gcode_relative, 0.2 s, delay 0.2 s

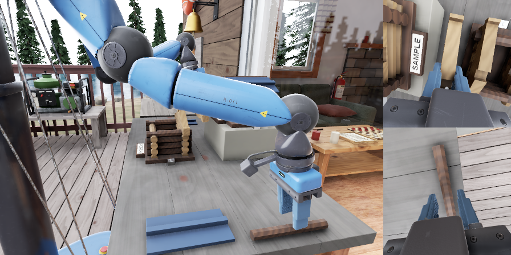R 608 -396 50, 17 0 -99, 0 -100 0, 36. L 512 91 200, 19 -17 -97, -98 -1 -20, 23. Base. Camera 314 -715 362, 20 93 -31, 98 -21 2

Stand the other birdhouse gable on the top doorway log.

T2 G91 G1 X-42.4 Y-2.7 Z8.9 A0.0 B-0.4 C0.1 S0.0
